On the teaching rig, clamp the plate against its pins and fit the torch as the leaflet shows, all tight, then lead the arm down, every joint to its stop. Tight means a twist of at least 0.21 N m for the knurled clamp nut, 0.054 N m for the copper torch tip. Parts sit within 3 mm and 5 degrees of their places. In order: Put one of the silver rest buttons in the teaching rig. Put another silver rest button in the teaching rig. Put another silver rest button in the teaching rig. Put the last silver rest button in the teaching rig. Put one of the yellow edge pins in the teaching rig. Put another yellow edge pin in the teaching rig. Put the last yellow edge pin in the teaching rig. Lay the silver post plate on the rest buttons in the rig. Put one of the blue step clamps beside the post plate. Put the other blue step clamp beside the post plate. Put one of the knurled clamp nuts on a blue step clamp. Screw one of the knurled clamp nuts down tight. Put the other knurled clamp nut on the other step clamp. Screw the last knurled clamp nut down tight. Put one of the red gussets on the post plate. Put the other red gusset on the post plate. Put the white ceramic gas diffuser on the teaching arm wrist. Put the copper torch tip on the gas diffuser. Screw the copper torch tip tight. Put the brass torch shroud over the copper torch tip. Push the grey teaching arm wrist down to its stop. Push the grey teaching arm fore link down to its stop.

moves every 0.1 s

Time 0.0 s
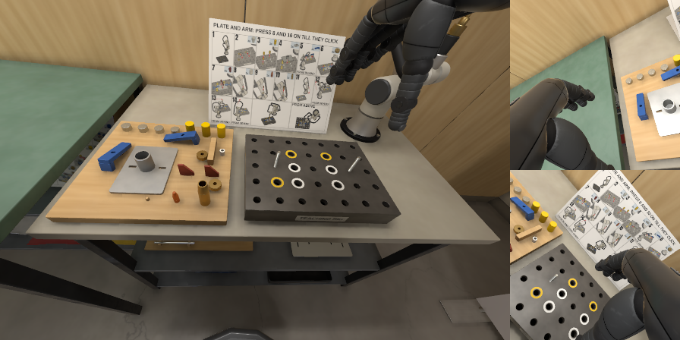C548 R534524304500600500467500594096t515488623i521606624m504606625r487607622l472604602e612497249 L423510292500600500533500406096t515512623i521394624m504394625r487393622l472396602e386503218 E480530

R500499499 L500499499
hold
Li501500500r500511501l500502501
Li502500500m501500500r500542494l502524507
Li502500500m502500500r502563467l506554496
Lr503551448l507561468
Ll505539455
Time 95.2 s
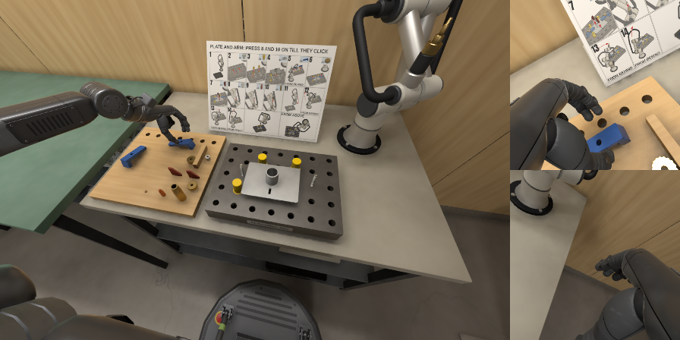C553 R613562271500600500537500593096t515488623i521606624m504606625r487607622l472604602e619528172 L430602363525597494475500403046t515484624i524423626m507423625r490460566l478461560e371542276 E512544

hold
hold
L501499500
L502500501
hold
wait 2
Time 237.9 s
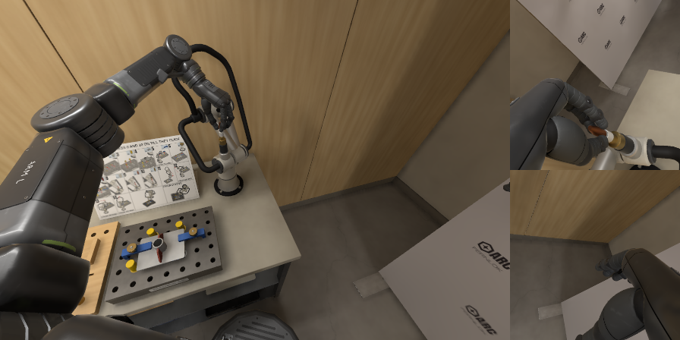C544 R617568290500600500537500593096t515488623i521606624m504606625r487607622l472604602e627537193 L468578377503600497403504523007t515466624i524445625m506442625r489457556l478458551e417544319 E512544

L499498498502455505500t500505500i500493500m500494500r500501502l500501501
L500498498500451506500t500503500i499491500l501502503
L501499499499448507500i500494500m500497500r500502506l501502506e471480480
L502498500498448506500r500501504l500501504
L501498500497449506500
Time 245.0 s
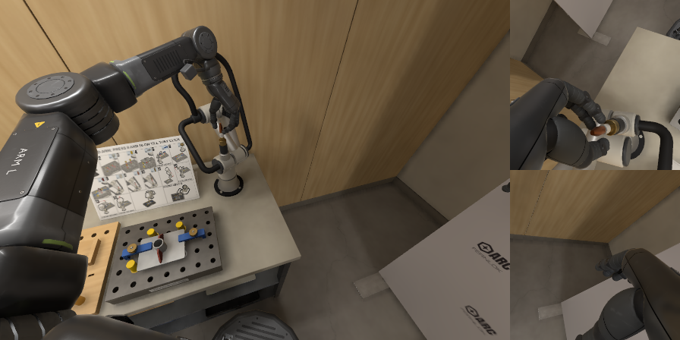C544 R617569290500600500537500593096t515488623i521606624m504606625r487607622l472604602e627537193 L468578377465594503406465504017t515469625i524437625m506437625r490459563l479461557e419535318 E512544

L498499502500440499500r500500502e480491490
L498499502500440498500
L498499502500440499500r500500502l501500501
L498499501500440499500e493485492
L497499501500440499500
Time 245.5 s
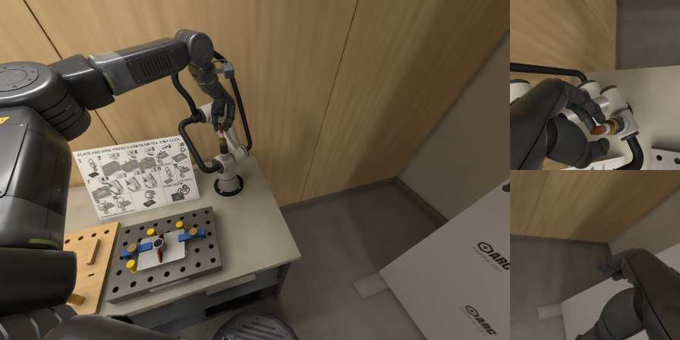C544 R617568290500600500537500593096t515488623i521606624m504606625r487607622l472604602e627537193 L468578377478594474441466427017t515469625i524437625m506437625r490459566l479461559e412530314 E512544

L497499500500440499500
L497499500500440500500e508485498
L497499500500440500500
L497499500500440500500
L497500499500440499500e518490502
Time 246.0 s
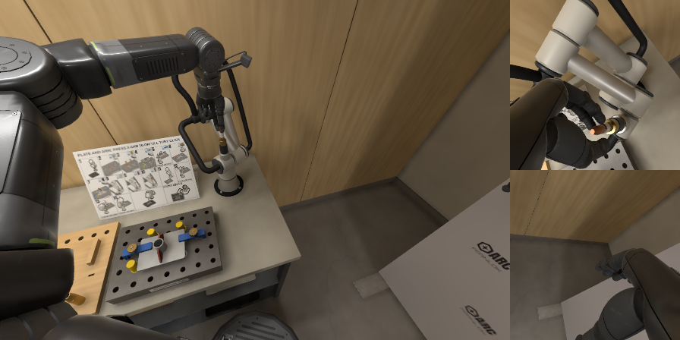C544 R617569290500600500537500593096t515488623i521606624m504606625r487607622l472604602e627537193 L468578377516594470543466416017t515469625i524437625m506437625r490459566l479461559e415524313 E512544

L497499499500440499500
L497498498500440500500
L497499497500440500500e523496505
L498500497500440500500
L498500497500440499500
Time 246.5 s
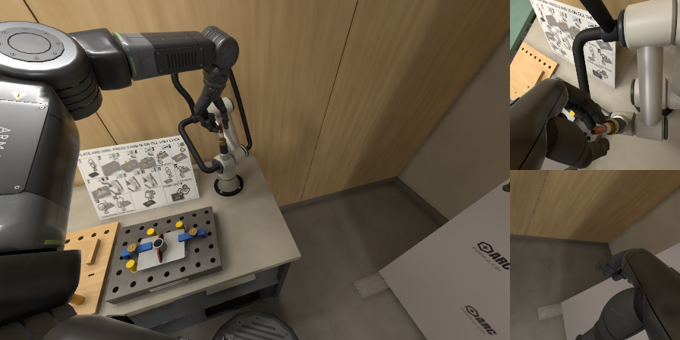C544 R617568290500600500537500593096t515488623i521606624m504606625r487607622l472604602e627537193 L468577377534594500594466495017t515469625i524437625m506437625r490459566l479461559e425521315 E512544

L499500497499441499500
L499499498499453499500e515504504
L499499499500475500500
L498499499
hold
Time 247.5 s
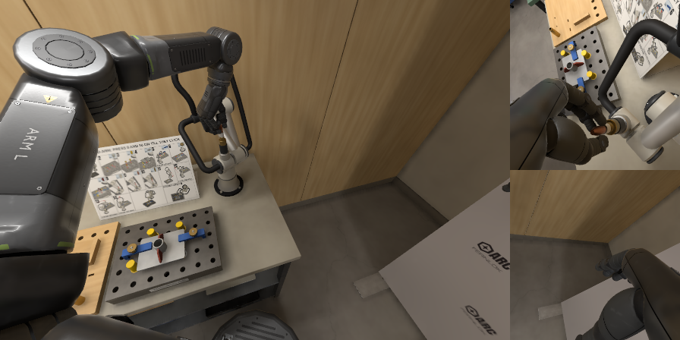C544 R617568290500600500537500593096t515488623i521606624m504606625r487607622l472604602e627537193 L468578377529594518580466549009t515464625i524441625m506441625r490459566l479461559e431522317 E512544

L498500500500511500500t500495500i500505500m501500500
L498499500500519500500t500497498i500501499m500502499
L498500501500535500500t501491496i499503498m500504498r500500498l500500499
L499500502500550499500t501489496i499504498m499506498r500500497l500500497e484495495
L499499503500558499500m500505498
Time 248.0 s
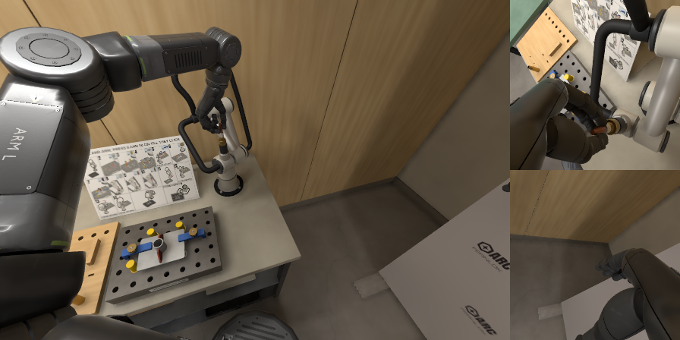C544 R617568290500600500537500593096t515488623i521606624m504606625r487607622l472604602e627537193 L468578377534594502594466506005t516462624i524442625m506442625r490459564l479461558e427522316 E512544

L499499503501559500500t499491497r500500497
L500499502501559500500r500500497l501499498e479501495
L501499502500559500500l501499498
L502499502500560500500r500500497l500499498
L502499501500560499500e482508497
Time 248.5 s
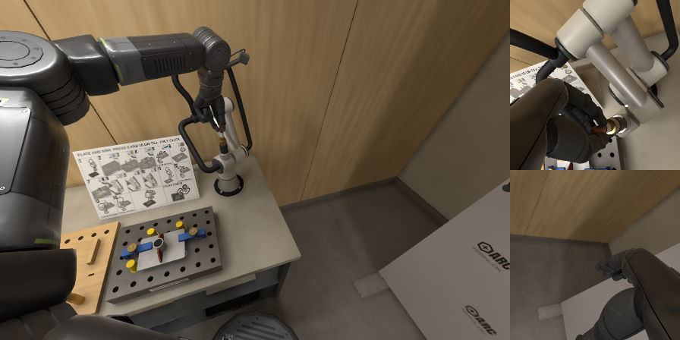C544 R617568290500600500537500593096t515488623i521606624m504606625r487607622l472604602e627537193 L468578377518594471553466422005t517462624i524443625m506442625r490459560l479460554e417523314 E512544

L502499500500559499500t498490497r500500497l500500498
L503499499500559499500i498505498m500505498
L503499499500560499500t498489496r499499498l500499498e491513501
L503499498500560499500t498488496
L502499497500560500500i499506498m500506497l500499499
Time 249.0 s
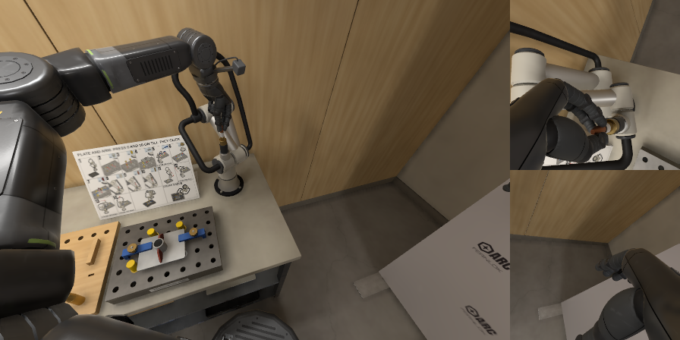C544 R617568290500600500537500593096t515488623i521606624m504606625r487607622l472604602e628537193 L468578377485594469459466415005t516462624i523442625m506442625r490459557l478459552e412529314 E512544

L502499497500560500500t498490496i499505498m500505497r500499499e505512505
L501499496500560500500t497492497m500504498
L501499496500560500500i499504499r500499499l500500499
L500499496499559500500r500499499
L499499496499560500500e522506508
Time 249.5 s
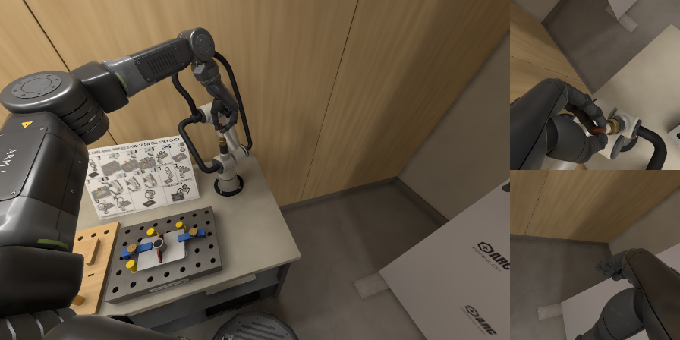C544 R617568290500600500537500593096t515488623i521606624m504606625r487607622l472604602e627537193 L468578377465594498406465492005t515462624i524443625m506442625r490458556l478458551e418535318 E512544

L498499496499559500500t499490496m500505498e523503507
L498499496500560500500t499488496i499505498m500506498e523501506
L497499496500560500500t498491497i499504498m500504498
L496499497500560501500t498489496m500505498
L496499498500559501500t499488496i499504499
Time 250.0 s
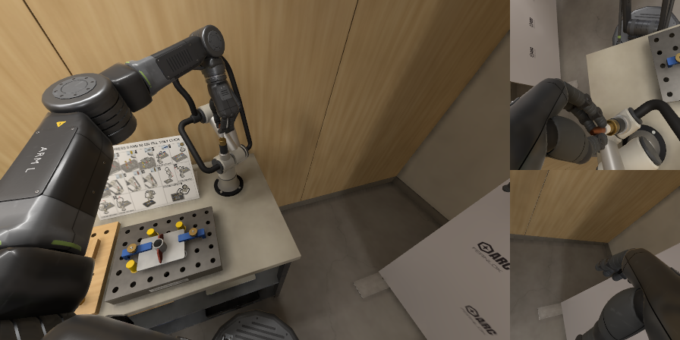C544 R617568290500600500537500593096t515488623i521606624m504606625r487607622l472604602e627537193 L468578377481594529446465577005t515462624i523443625m505442625r490457556l478458551e428537320 E512544

L496499498500556501500t499489496e514497502
L497499498500537500500t498490497m501504498
L498498499500515501500t499489496m501505498
Lt499487495i499505498
Lt499488496i499504498
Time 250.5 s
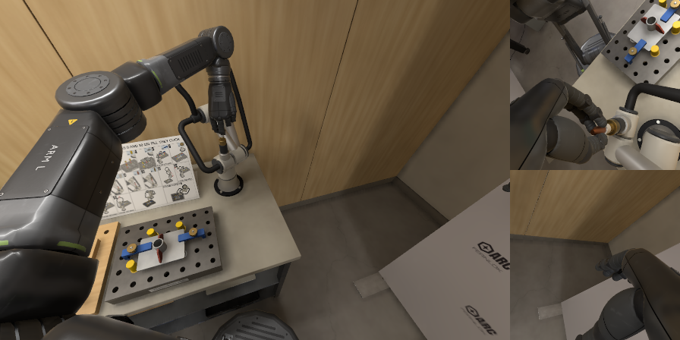C544 R617568290500600500537500593096t515488623i521606624m504606625r487607622l472604602e627537193 L468578377498594534494466594005t515462624i524443625m506442625r490457556l478458551e432536321 E512544

Lt498491497i499503499m500504498
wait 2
L497498498
hold
L497498498500500500500
Lt499489496i499505498m500506497
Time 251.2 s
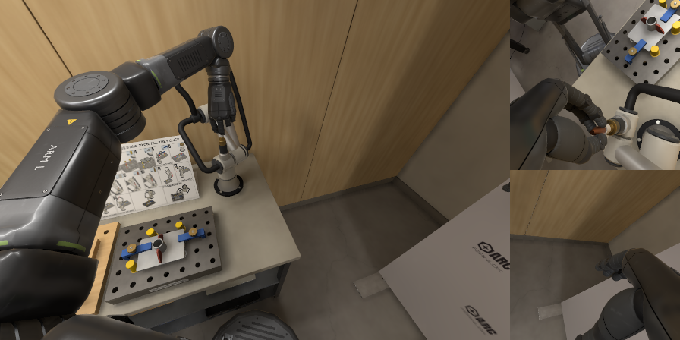C544 R617568290500600500537500593096t515488623i521606624m504606625r487607622l472604602e627537192 L468578377498594534493466594005t515463624i523443625m506442625r490457556l478458551e431536321 E512544

Lt499487496
hold
L498498498500499500500t500493498i500502499m500503499
L498498498500497500500t500500499i500499500m501500500
L498498498500491500500t500501500m500499500
L498498498500483500500t500502500i500498500m500498500
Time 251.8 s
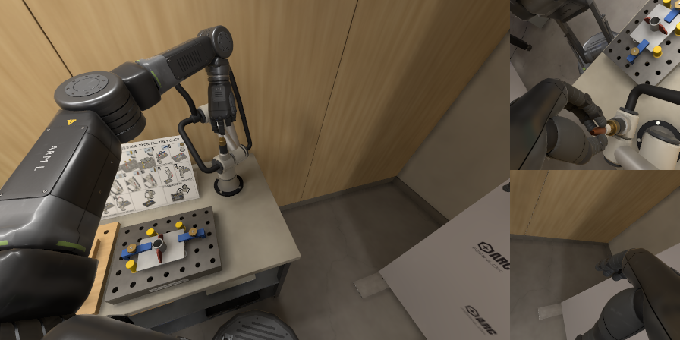C544 R617568290500600500537500593096t515488623i521606624m504606625r487607622l472604602e627537192 L468578376496594534489466593008t514464624i524442625m506441625r490457556l478458551e431536321 E512544

L499498499500470500500t500502500i500497500m500497500
L500499500500456500500t500502500m500497500e491500498
L501500501500445500500t500502500i500497501m500497500
L501499501500441500500t500502500i500498500r500500501l500500501
L501499501500440499500t501502500m500499500r500500503l500501504e476497494
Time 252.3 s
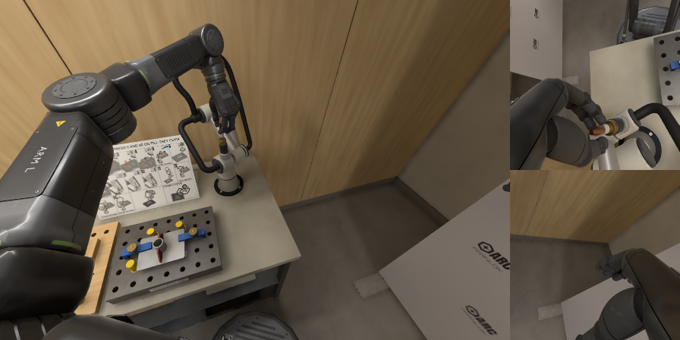C544 R617568290500600500537500593096t515488623i521606624m504606625r487607622l472604602e627537193 L468578377473594521427466559014t514467624i524438625m506437625r490457556l478458551e426536320 E512544

L500499501501440499500i500499500r500501504l501503504
L499499501501440500500r500502507l500501504
L499499501500440500500r500501504l500500502
L499499502500440499500r500499503l500500502e481489491
L499499502500440499500r500500502
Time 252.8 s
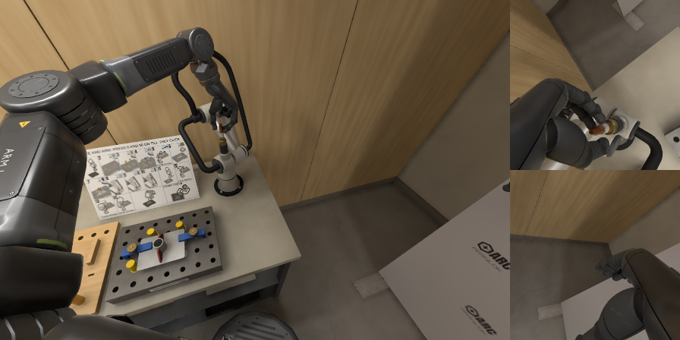C544 R617568290500600500537500593096t515488623i521606624m504606625r487607622l472604602e627537193 L468578376468594488412465466016t515469624i524437625m506437625r490459563l478460556e415534316 E512544

L498499501500440499500l501500502
L497499501500441500500t500501500
L497498501501440500500r500500502l500500502e498484494
L497499501500440500500r500501501
L497499500500440500500r500501501
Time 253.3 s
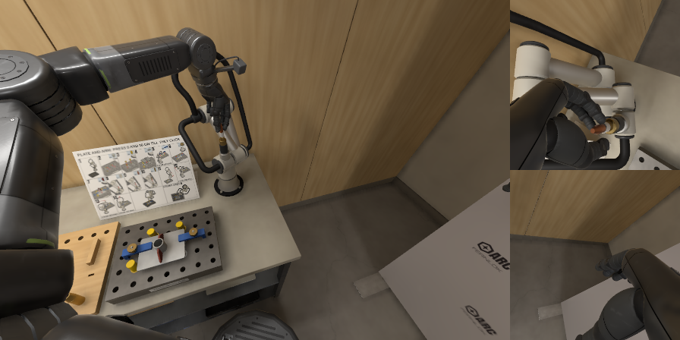C544 R617568290500600500537500593096t515488623i521606624m504606625r487607622l472604602e627537193 L468578376491594467475466409017t515469624i524437625m506437625r490459565l478460558e412527313 E512544

L497500500500440500500l501500501e512486499
L497499500500440500500
L497499499500440500500
L497499498500441500500e519492503
L497500498500440500500
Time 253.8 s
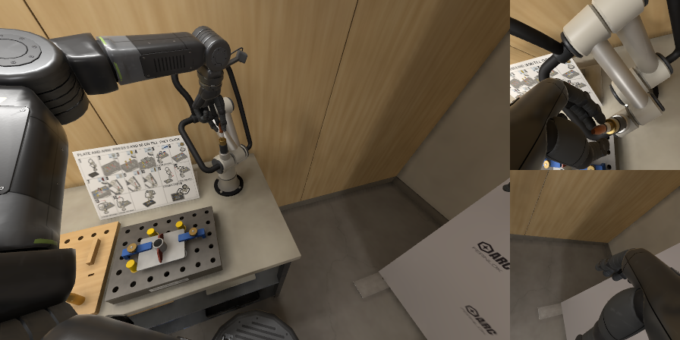C544 R617568290500600500537500593096t515488623i521606624m504606625r487607622l472604602e627537193 L468578377527594479573466441017t515469624i524437625m506437625r490460566l479461560e419521314 E512544

L497499498500440500500
L498500497499440500500e522500505
L498499497499441500500
L499499497500441500500
L499500497500453500500
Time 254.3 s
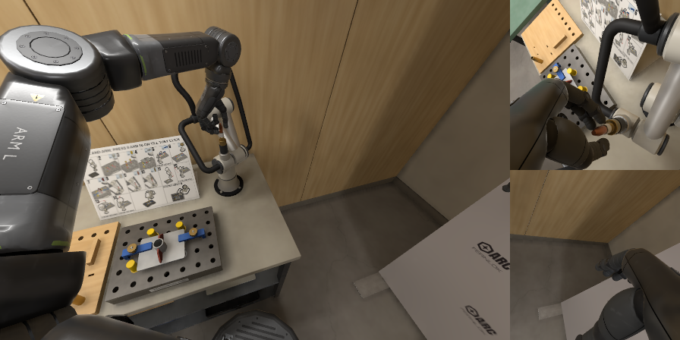C544 R617569290500600500537500593096t515488623i521606624m504606625r487607622l472604602e627537193 L468578377532594512588465533017t515469624i524437625m506437625r490460566l479461560e429522316 E512544

L499500498500475500500
L498499499500492500500
hold
hold
hold
hold
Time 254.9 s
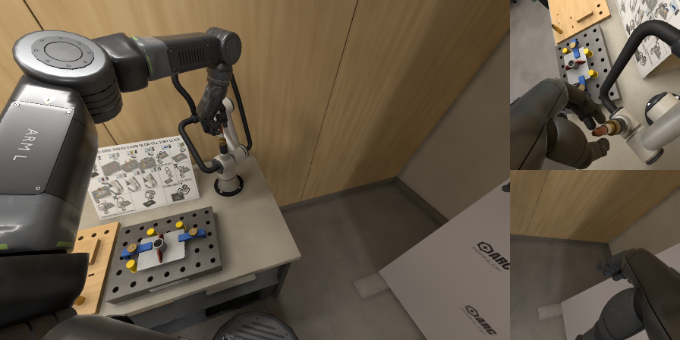C544 R617569290500600500537500593096t515488623i521606624m504606625r487607622l472604602e627537193 L468578377529594519578466552017t515469624i524437625m506437625r490460566l479461560e431523317 E512544

L499500500
L499500500
L499500500
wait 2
L499499500500502500500t500495500i500505500m500505500
L500500500500503500500
L499500500500504500500t500495500i500505500m500505500e502497499
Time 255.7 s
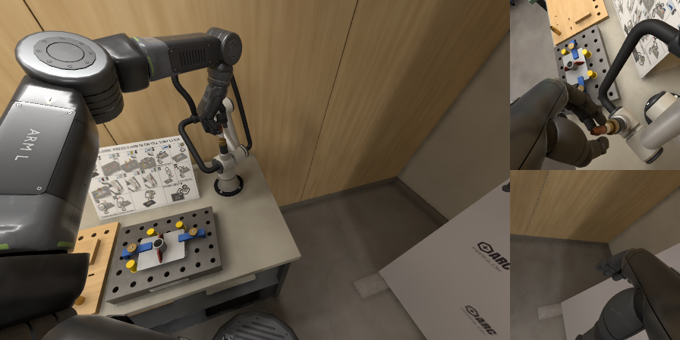C544 R617568290500600500537500593096t515488623i521606624m504606625r487607622l472604602e627537193 L468578377529594519579466551013t515467624i524440626m506439625r490460566l479461560e431523317 E512544

L499499500500506500500t500495500i500504500m501500500
L499499500500512500500t500495500i500500499
L499499501500519500500t500499499i500502499m500502499
L498500502500535500500t500495498i499505498m499505498r500500499l500500499
L498500503500549500500t501491496i498508498m499508497r500500497l500500497e484495494
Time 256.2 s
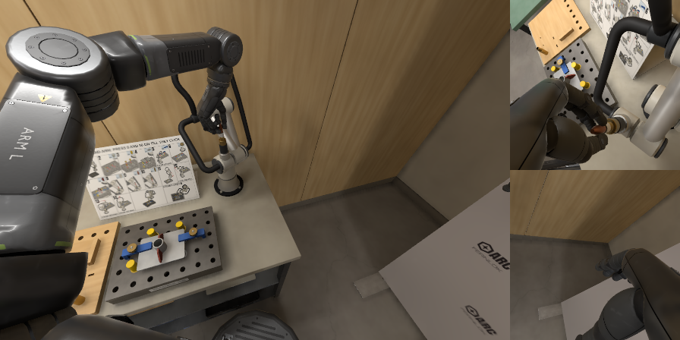C544 R617568290500600500537500593096t515488623i521606624m504606625r487607622l472604602e627537193 L468578377533594509591466525006t515463624i524441625m506441625r490460566l479461559e429522316 E512544

L499499503500558500500t501488496i498509498m500508497
L500499503500560500500t501487495r500500497
L501499503500560500500t500490497i499507498m500506498r500500497l501499498e478501494
L501499502501560499500t500489496m500506497l501499498
L502499502501559499500t500488496i498507497m500507497r500500497l500499498
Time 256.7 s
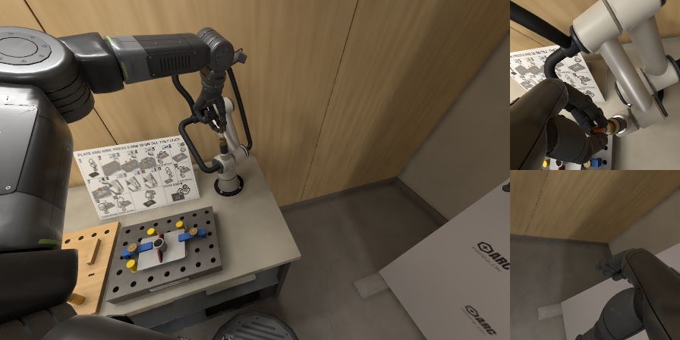C544 R617568290500600500537500593096t515488623i521606624m504606625r487607622l472604602e627537193 L468578377524594476568466435004t515462624i524444626m506442625r490460561l479460555e419522314 E512544

L503499501500559499500t501487495i498507497r500500497l500500498e482508497
L503499500500560500500l500500498
L503499500500560500500r500499498l500500498
L503499499500560500500e492513502
L503499498500559499500
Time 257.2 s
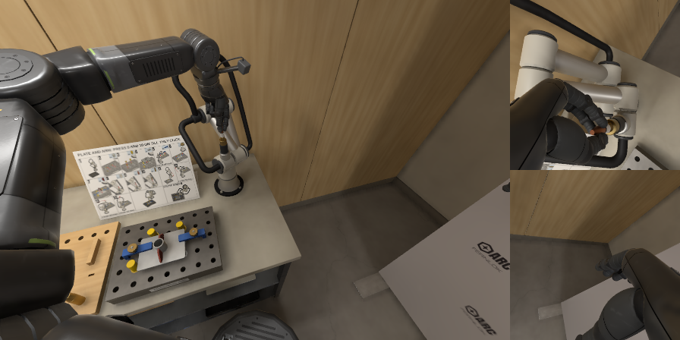C544 R617568290500600500537500593096t515488623i521606624m504606625r487607622l472604602e628537193 L468578377491594467478466409004t516462624i524444625m505443625r491459558l479459552e413528314 E512544

L503498498499560499500t499487496r499499499l500499499
L502499497499560500500e506513506
L502499497500560500500
L501498496500560500500t499486495r500499499
L500499496499559500500e518509508
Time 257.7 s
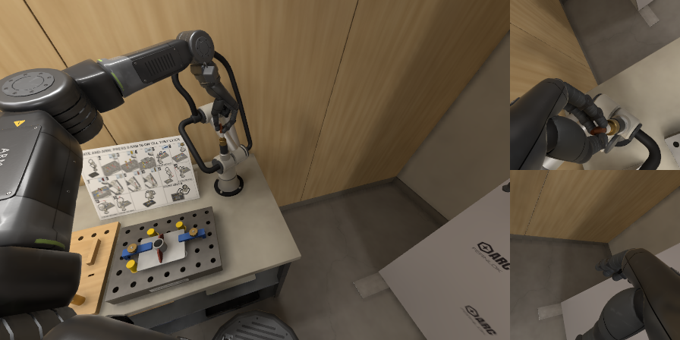C544 R617568290500600500537500593096t515488623i521606624m504606625r487607622l472604602e627537193 L468578377467594491410466472004t516462624i524444625m506443625r490458557l478458552e415534317 E512544

L500499496499560500500e522506508
L499499496499560500500e524503507
L498499496499560500500
L497499497500560501500
L497499497500560501500
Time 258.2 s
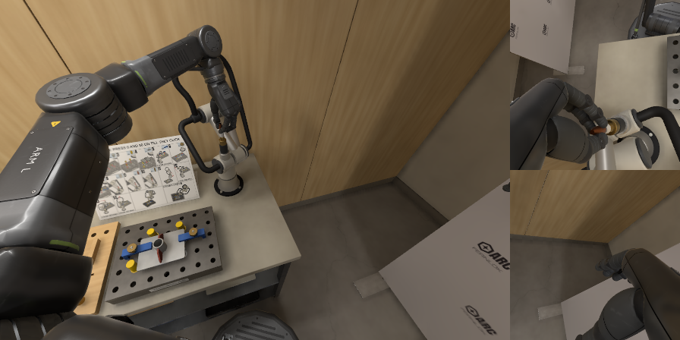C544 R617568290500600500537500593096t515488623i521606624m504606625r487607622l472604602e627537193 L468578377473594521425466557004t516462624i524444625m506443625r490458556l478458551e426536320 E512544

L497499498500560501500e520499504
L497499498499556502500
L497499499500536502500
L498499499500515501500
hold
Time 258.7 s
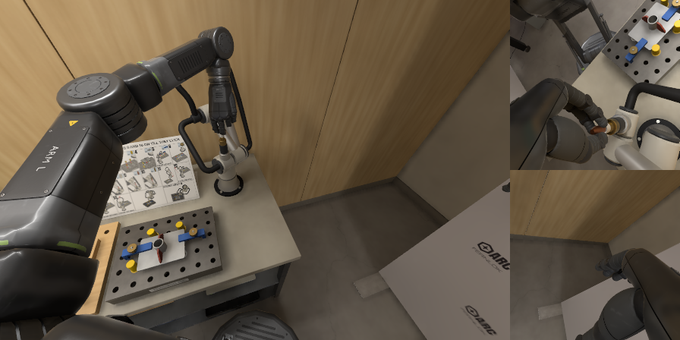C544 R617569290500600500537500593096t515488623i521606624m504606625r487607622l472604602e627537193 L468579377498594535493465594003t516462624i524444625m506444625r490458556l478458551e431537321 E512544

hold
L499498499500498501500t498492497i499505498m500503498r500499499
L499498499500495501500t499497499i500502499m500501499r500499500
L499497499500487500500t500501500i500499500m500499500r500501500
L500497499500478500500t500501500m500499500r500501500e498497499
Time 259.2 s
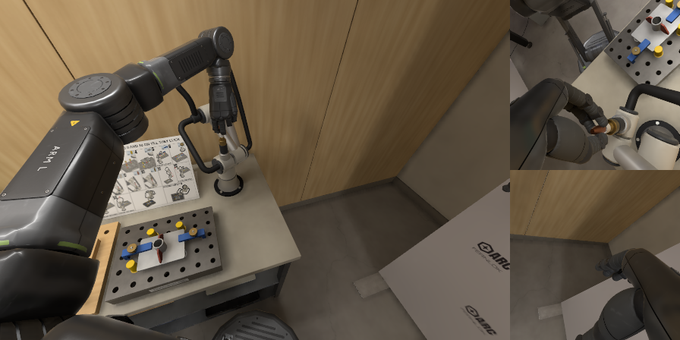C544 R617569290500600500537500593096t515488623i521606624m504606625r487607622l472604602e627537193 L468578377494594534486466593005t516463624i525443625m506443625r490458556l478458551e432537321 E512544

L501497499498463503500t500502500i499498500m500498500
L501497501495450505500t500502500i500498500m500498500
L501499502492444505500t500504500i500496500m500496500
L500500503491442504500m500497500
L499500503491441502500r500501502l500501501e496502501
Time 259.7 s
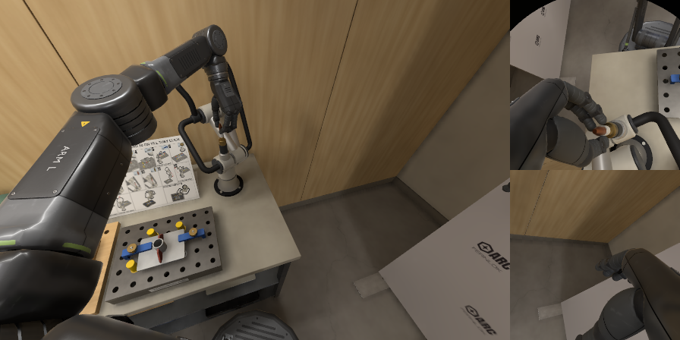C544 R617569290500600500537500593096t515488623i521606624m504606625r487607622l472604602e627537193 L468578377468595508422470555014t515467624i525438625m506438625r490458556l478458551e436538322 E512544

L498499503491442500500i499499500r500501504l500502504
L496499503491442498500t500501500l500501503
L495499502491441496500r500500506l501501506e456502494
L494499502491441494500m501499500e446500486
L494499500493441493500r500500504l501501504
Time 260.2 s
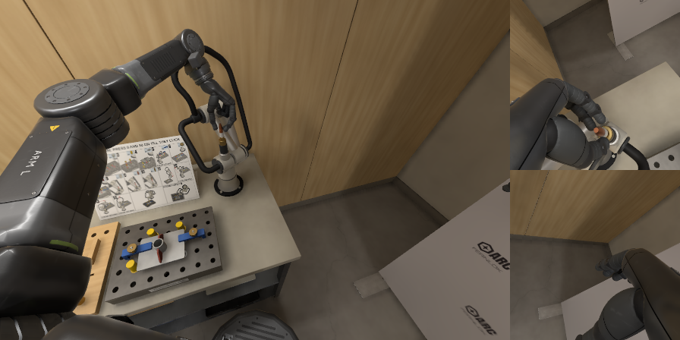C544 R617568290500600500537500593096t515488623i521606624m504606625r487607622l472604602e627537193 L468578377487593465409475466016t515469624i524437625m506438625r490459563l479461558e420538319 E512544

L494500499494441491500
L494499497496442490500r500500502
L494499496498447490500e452490470
L496499496500450491500e462485471
L497500495500453492500e473485476
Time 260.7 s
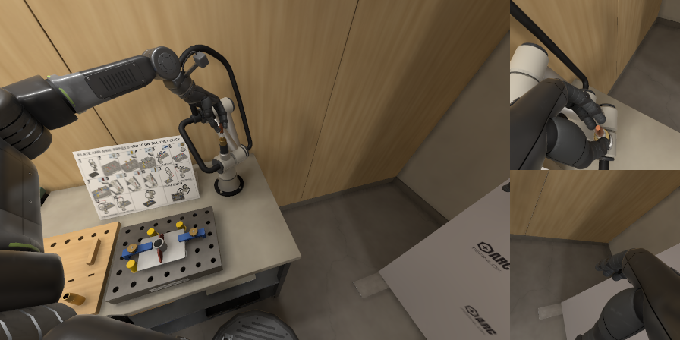C544 R617568290500600500537500593096t515488623i521606624m504606625r487607622l472604602e628537193 L468578377532589468465480409016t515469624i524437625m507437625r490459566l479461559e395536306 E512544

L499500495501456493500e482486481
L500499496502458494500
L500500497501458496500
L501500497500457498500e509498507
L502499497500456500500
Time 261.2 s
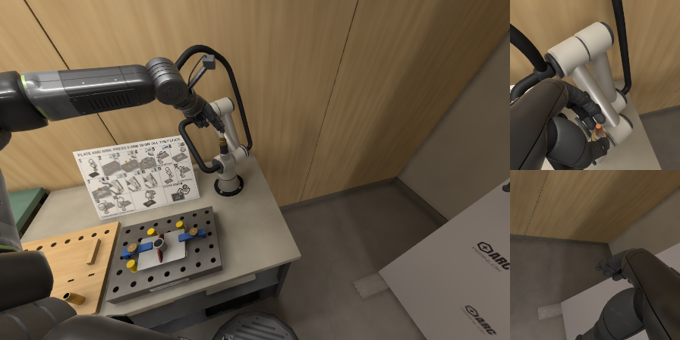C544 R617568290500600500537500593096t515488623i521606624m504606625r487607622l472604602e628537193 L468578376552585508543483411016t515469624i524437625m507437625r490459566l479461559e391530302 E512544

L502500497500451500500
L503499498500447500500e546482524
L504500498500444500500
L504499498500448500500
L503500498499467500500
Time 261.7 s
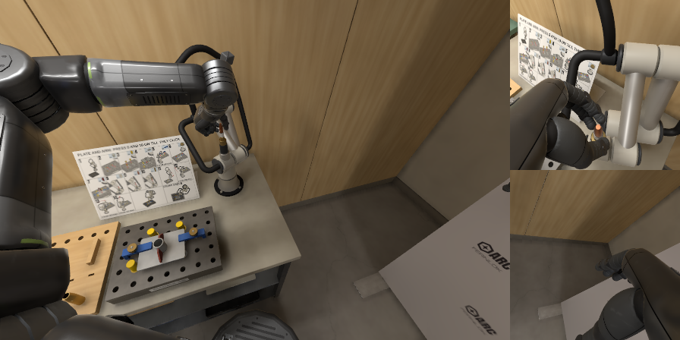C544 R617568290500600500537500593096t515488623i521606624m504606625r487607622l472604602e627537193 L469578376527584547596482477017t515469624i524437625m507437625r490459566l479461559e412525312 E512544

L500500499499486501500
Le506496501
hold
hold
hold
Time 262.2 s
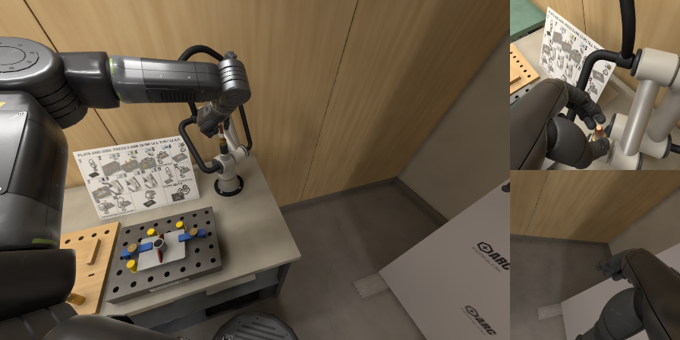C544 R617569290500600500537500593096t515488623i521606624m504606625r487607622l472604602e627537193 L469578376520585549598483489017t515469624i524437625m507437625r490459566l479461559e416524314 E512544

hold
hold
L499500501
hold
hold
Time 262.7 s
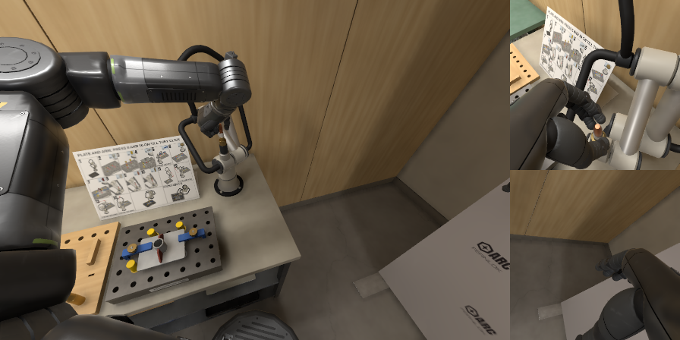C544 R617569290500600500537500593096t515488623i521606624m504606625r487607622l472604602e627537193 L469578377520585549598483489017t515469624i524437625m507437625r490459566l479461559e416524314 E512544

hold
Lt500497500i500503500m500503500
Lt500495500i500505500m500505500
Li500505500m499500500
Lt500496500i500506500m500499500
Lt500496500i500506500
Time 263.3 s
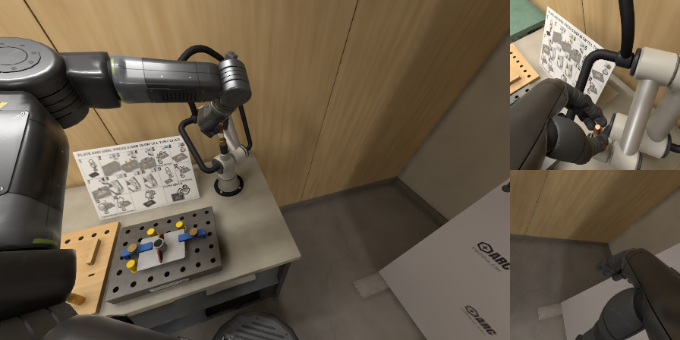C544 R617569290500600500537500593096t515488623i521606624m504606625r487607622l472604602e627537193 L469578377520585549598483489008t515463624i524443626m506437625r490459566l479461559e417524314 E512544

Lt500496500i500501500
Lt500499500i500502499m500501500
Lt500494498i499505498m499504499r500500499l500500499
Lt501489495i498509497m499507497r500500497l500500497
Lt501485494i498510496m499508496l501500497
L499499499500502499500i498509497m500507497r500500497
L498499498500508499500r500500497l501499497
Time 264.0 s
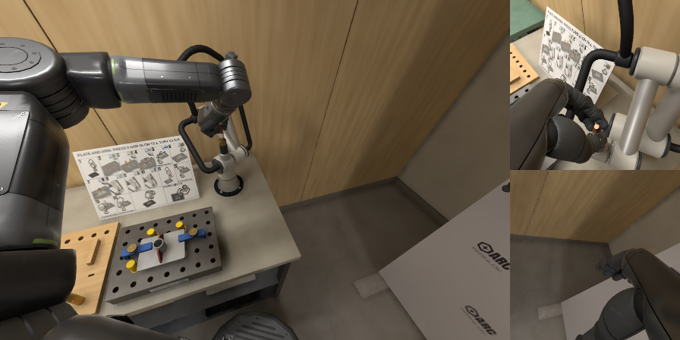C544 R617569290500600500537500593096t515488623i521606624m504606625r487607622l472604602e627537193 L469578377521585548598483488003t515461624i524446625m506439625r490460563l479461557e416524314 E512544

L497498498500516499500
L495499499500527500500t502484494i497509497m500508497r500500497
L495499500500538500500t502482493i497510496m500509496r500500497l500500498
L495499500500548500500t502480492i497510496m500510496l500500498e451512476
L495499501500553500500t501480491r499499497e453517475
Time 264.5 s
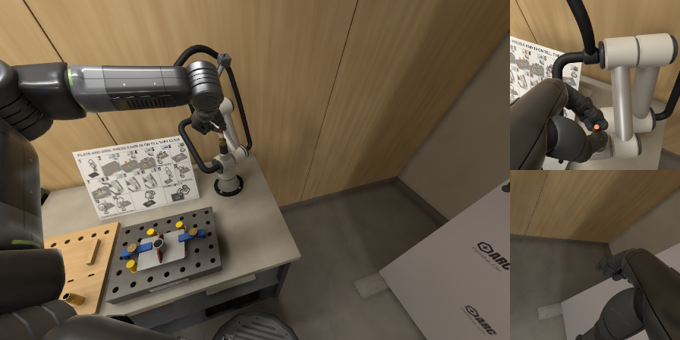C544 R617569290500600500537500593096t515488623i521606624m504606625r487607622l472604602e627537193 L468578376542585531579483441001t517460624i524447625m506439624r491460559l479460553e400528307 E512544

L495498501500553500500i497511495m499510496l500499499e462518478
L496499502500548499500t498482492l500499499e474517485
L497499502500545499500t499482492r500499499l500499499
L497499502501543499500
L497499502501542499500
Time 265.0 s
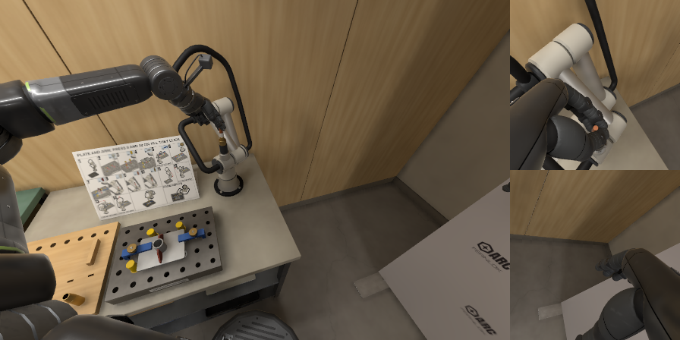C544 R617568290500600500537500593096t515488623i521606624m504606625r487607622l472604602e627537193 L468578376551586489510482402000t521458623i523448625m505440624r490458556l478459551e389536301 E512544

L497499502501543499500t497483492i499509496r500499499l500499500e508524512
L498498503500544499500e519530520
L498498503500545499500e530532526
L498499502500532499500
L497499500500515499500
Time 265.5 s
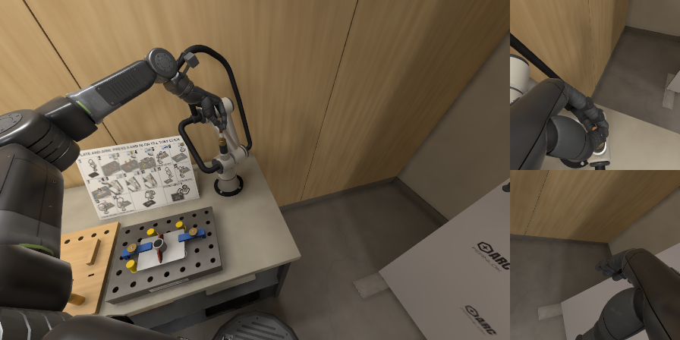C544 R617569290500600500537500593096t515488623i521606624m504606625r487607622l472604602e627537193 L468578377532585459444483419000t521456622i524449624m505441624r490457556l478458551e399548311 E512544

L496499499i497508497
hold
hold
L496499500499498500500t498491496i498506497m500506498
L496500499499495500500t500498499i500502499m500501499
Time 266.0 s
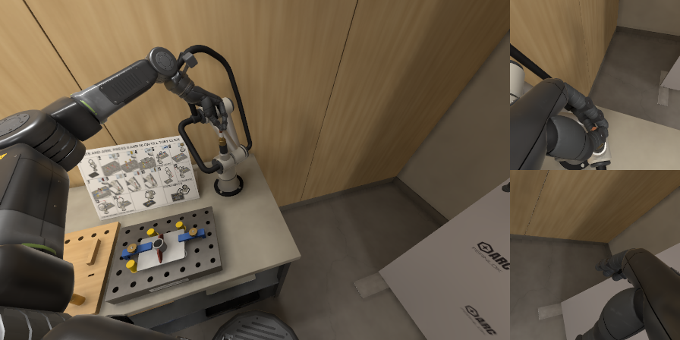C544 R617569290500600500537500593096t515488623i521606624m504606625r487607622l472604602e627537193 L468578377531585459442483421000t520456622i524447625m505440624r490457556l478458551e399548312 E512544

L495500499500487500500t500501500i500500499m500499500
L495499498500478500500t500501500i500499500m500498500
L495499497499468500500t500502500i500499500m500498500
L495499496499460500500t499502500i500498500m500498500
L496500495500456499500t499503500i500497500m500497500
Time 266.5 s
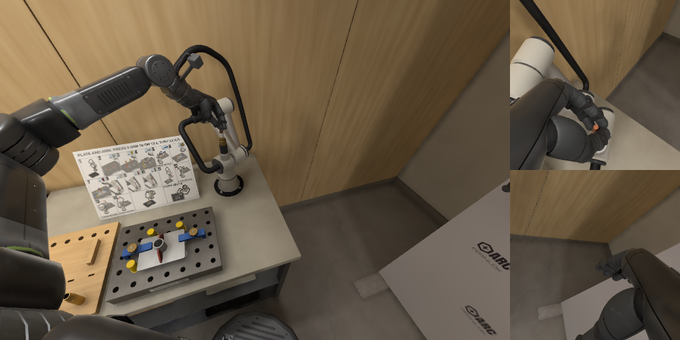C544 R617569290500600500537500593096t515488623i521606624m504606625r487607622l472604602e627537193 L468578376545585475480482404004t522460623i525444625m505437624r490457556l478458551e391546305 E512544

L498499495501455499500m500497500
L500500496500454500500t499502499i500499499e500494499
L501500497499451500500t499500500i500500499m500501500e511497509
L501499497499449500500m500503500
L502498497500447500500t500499500m500504500
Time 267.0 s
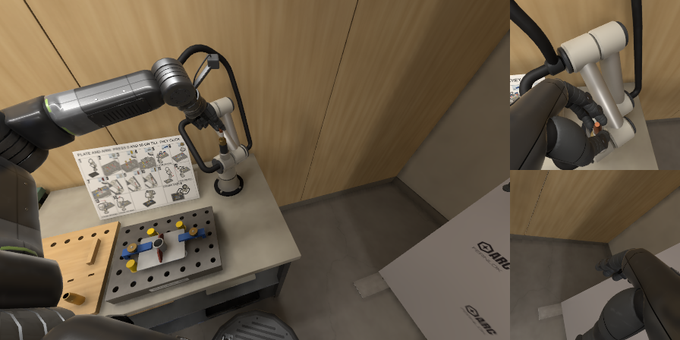C544 R617568290500600500537500593096t515488623i521606624m504606625r487607622l472604602e627537193 L468578376550585516557482420008t520461623i525441625m505436624r490457556l478458551e392543306 E512544

L502499497500447500500m500504500e543485526
L503500497500446500500i499502500m500503500e551482526
L503499498500450500500
L502499498500468500500i499503499
hold
